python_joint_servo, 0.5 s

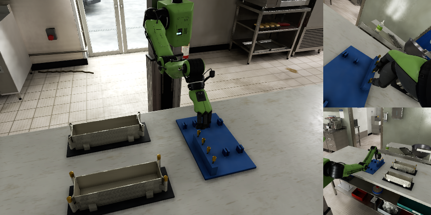R joints 61 7 58 -82 6, 746 -239 141, 0 1 -100, 98 -20 0, 23, tips 15 28 124, 21 66 126, 4 66 125, -13 67 121. Torso joints 724. Base. Camera 1286 -664 712, -73 33 -60, 41 91 0
arm.servo_j([1.057, 0.125, 1.007, -1.425, 0.110])
arm.gripper.move(0.023)
arm.move_thumb(0.015, 0.028, 0.124)
arm.move_index(0.021, 0.066, 0.126)
arm.move_middle(0.004, 0.066, 0.125)
arm.move_ring(-0.013, 0.067, 0.121)
torso.move(0.724)
base.move(0.000, 0.000, 0.000)

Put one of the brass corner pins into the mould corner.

arm.servo_j([1.000, 0.130, 0.999, -1.362, 0.114])
arm.gripper.move(0.020)
arm.move_thumb(0.015, 0.029, 0.124)
arm.move_index(0.021, 0.064, 0.126)
arm.move_middle(0.004, 0.065, 0.125)
arm.move_ring(-0.013, 0.065, 0.121)
